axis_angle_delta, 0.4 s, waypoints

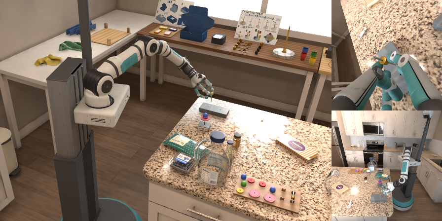R 610 506 137, 76 -32 -57, -52 25 -82, 39, tips 0 28 99, 14 -7 149, 18 25 147, -15 20 147, -14 -6 149. Base. Camera 586 -1478 1204, -11 84 -52, 99 15 4

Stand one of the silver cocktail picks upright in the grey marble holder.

position: -1.5 0.4 -3.2; rotation: -0.74 -0.39 0.55 5.5; gripper: 3.9; thumb: 0.0 0.0 0.1; index: -0.3 0.0 -0.1; middle: 0.0 0.0 0.0; ring: 0.0 0.0 0.0; little: 0.3 0.0 -0.1
base: 0.0 0.0 0.0
